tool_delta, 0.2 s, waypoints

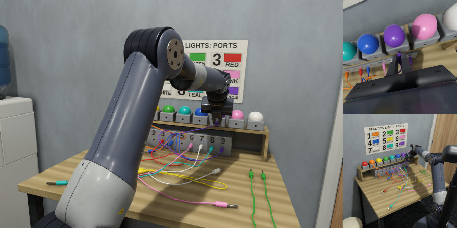R 189 197 876, 18 74 65, 96 0 -27, 12. Base. Camera 1175, 1 20 98, 100 -3 0

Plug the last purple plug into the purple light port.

R510501509500503500488 B500500500
